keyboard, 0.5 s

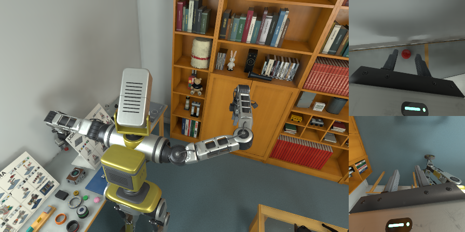R 379 772 944, 0 100 0, -8 0 -100, 42. L -791 1184 1095, -27 94 21, 60 0 80, 46. Base. Camera 1227, 2 62 78, 100 -3 0

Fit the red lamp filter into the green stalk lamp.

L> a1 f20 w1
